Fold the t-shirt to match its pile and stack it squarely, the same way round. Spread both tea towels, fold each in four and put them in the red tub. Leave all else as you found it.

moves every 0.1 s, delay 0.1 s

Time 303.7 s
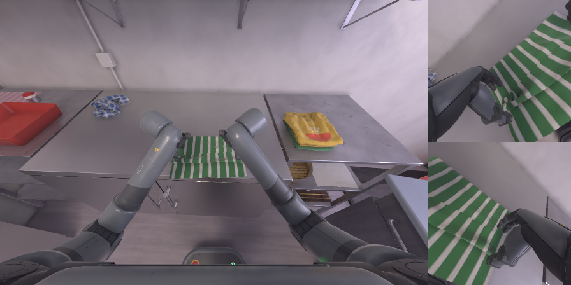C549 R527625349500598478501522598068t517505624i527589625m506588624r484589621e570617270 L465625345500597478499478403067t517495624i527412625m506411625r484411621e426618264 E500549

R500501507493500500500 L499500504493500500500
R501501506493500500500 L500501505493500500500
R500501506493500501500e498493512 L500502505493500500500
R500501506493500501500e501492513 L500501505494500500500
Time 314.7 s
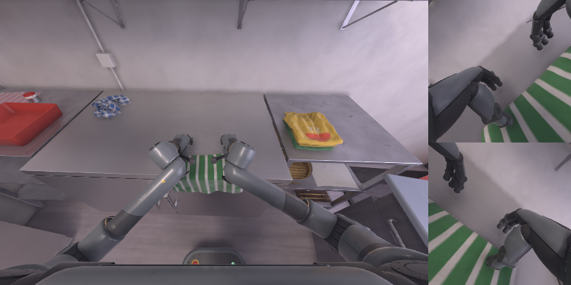C548 R516633355497597524488476596070t517503623i527589625m506588624r484589621e590613267 L472632355503597524487524404072t517500623i527412625m506411625r484411621e416618250 E500549

R500502524t500502501e496495513 L499504525501501500500t501496500
R499502525501499500500 L499504527t501495500
R500503526t500503500 L498504528
R500503527 L499503529t500496500
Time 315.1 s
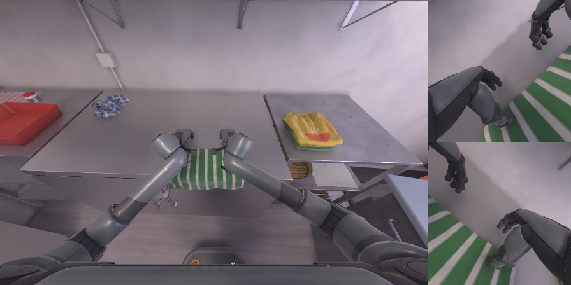C549 R516633365497597524487476596069t518503624i527589625m506588624r484589621e588610273 L472632365504597524486524404069t517497623i527412625m506411625r484411621e417617258 E500549

R500503528501499500500 L499503530501501500500
R499503527t499502500 L499503529
R500502526501499500500 L499503528501501500500t500498501
R500502525 L499503528t500499501
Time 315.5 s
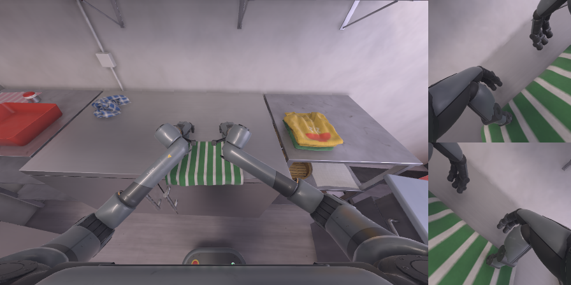C549 R515633376497597524486476596067t517505623i527589625m506588624r484589621e585608279 L472633376504597524485524404066t517494623i527412625m506411625r484411621e420614267 E500549

R500502524501499500500t500501501 L499503527500501499500
R500502521 L499503524
R499502519500499500500 L499503522501501500500
R499503516 L499503519
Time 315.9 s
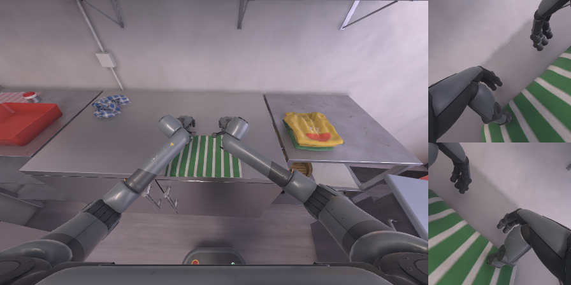C549 R515633386497597524485475596067t517506624i527589625m506588624r484589621e581605284 L472632387504597524483524404066t517494624i527412625m506411625r484411621e423611275 E500549

R500503513 L499503515t499500500
R501503508t500500499 L499503509
Lt500501500
Lt500501500
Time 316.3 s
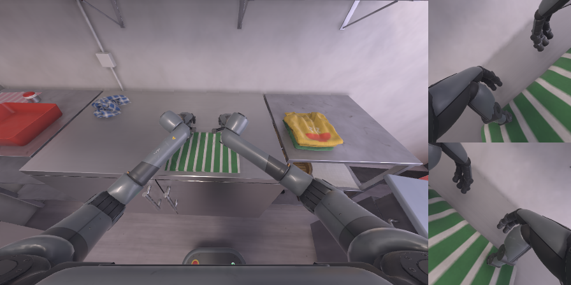C549 R515633391497597524484476596067t517506624i527589625m506588624r484589621e579603288 L472632393504597524482525405066t517494624i527412625m506411625r484411621e425609279 E500549

hold
R500502501501499500500t499499500 L500503502
R502502501e506498500 L501503506500501500500t500501500
R504502500500498500500e507498499 L503503510500502500500
R505503501500498500500e506499498 L505503512500503500500
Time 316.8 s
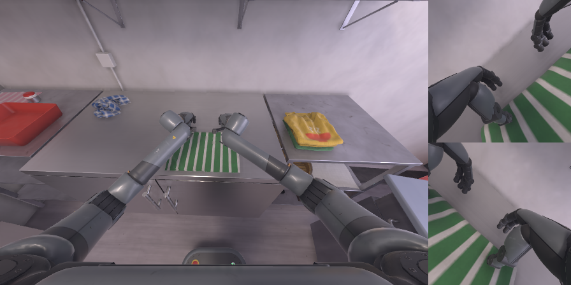C549 R515633391496597524484475596067t517505623i527589625m506588624r484589621e580603288 L472632394505597524482525405067t517495624i527412625m506411625r484411621e425608281 E500549

R506503501500498500500 L506503513500503500500
R506502500500497500500 L508503514501503500500
R506502500500497500500 L509503515501504500500
R506503501500497500500t498498500 L510503515500504500500
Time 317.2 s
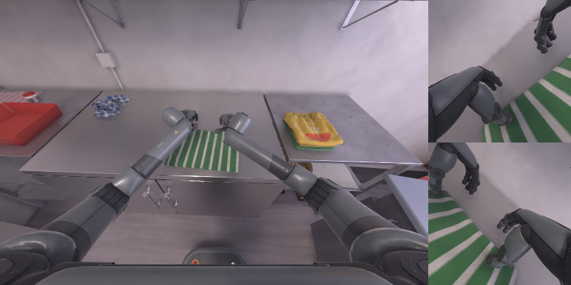C549 R517633391495597524480476595066t518506623i527589625m506588624r484589621e582602287 L475632399506597524478525406068t517496624i527412625m506411625r484411621e428605285 E500549

R505502501500496500500 L511503515500504500500
R504502499500495500500t498497500 L512503516501506500500t499500499
R504502497501494500500 L514503516501508500500
R504503493501493500500 L516503516500508500500
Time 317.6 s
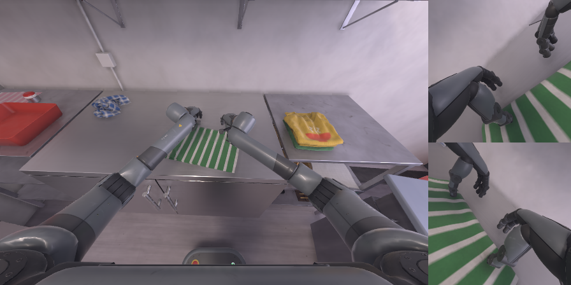C549 R519633391494597524475476594066t517506624i527589625m506588624r484589621e585601287 L480632406507597523471525407068t517496624i527412625m506411625r484411621e432601291 E500549

R504503490500492500500t498496500 L517502516500509500500t499499500
R503503488499492500500 L518502514501509499500
R502503487500491500500t498495500 L519502510501509499500t499498501
R499503485500490500500t498494500 L520502505501510500500
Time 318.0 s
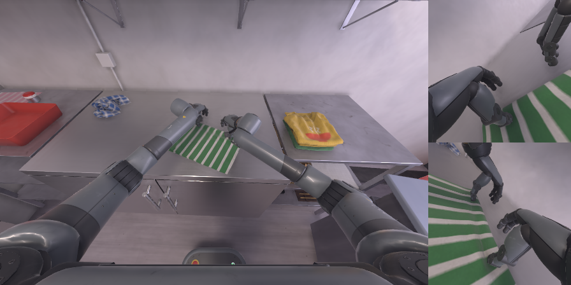C549 R520633387491597523465475590065t517507624i527589625m506588624r484589621e590600284 L488632412510597522459525412068t517496623i527412625m506411625r484411621e437595298 E500549

R498503483500489500500t499493500 L520502503500511500500
R496503481499489500500 L521502502500512500500
R494503480499489500500t500493499 L521502501501511500500
R492503479500488500500 L521502501501511500500
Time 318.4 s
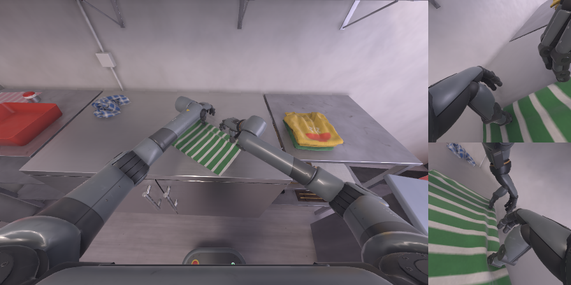C549 R519633380488597522451475584066t516506624i527589625m506588624r484589621e596598282 L497632413514597520445524420067t517495624i527412625m506411625r484411621e443589302 E500549

R491503479500488500500t501493499 L520502501500511499500
R491503479499489500500 L519503500500511499500
R491503480499490501500 L518503500500510500500
R490503481499490501500t502493499 L517503498500509500500
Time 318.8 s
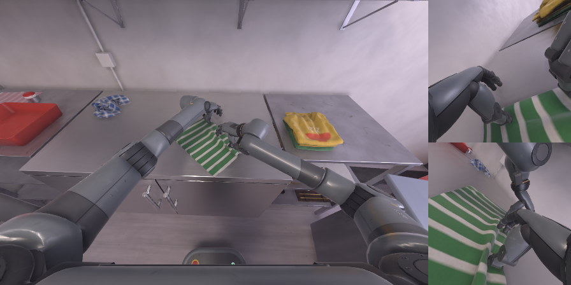C549 R515633371485597519438475574067t515506624i527589625m506588624r484589621e601596280 L506632413517597518433525430067t517495624i527412625m506411625r484411621e450583305 E500549

R489503482499490500500 L516503495500509499500
R489503483500491500500 L514503493500508499500
R488503483500492500500 L513503491500508500500
R487503483499492500500t503495500 L513503490500507500500
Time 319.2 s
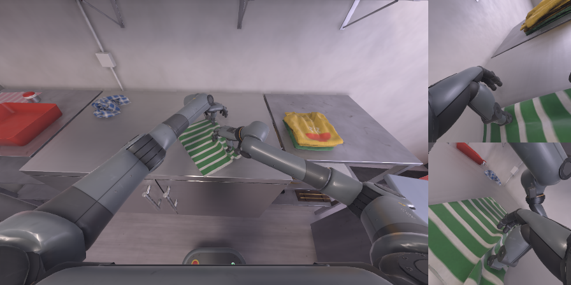C549 R511633364482597517429475566068t515504623i527589625m506588624r484589621e603593280 L513632411519597516426525438067t517495624i527412625m506411625r484411621e456578307 E500549

R488503485499493501500 L512503489500507499500
R489503486499493501500 L511503489500507499500
R489503487499494501500t504497500 L509503490500506499500t500499500
R490503489500495500500t504498500 L508503491500505499500
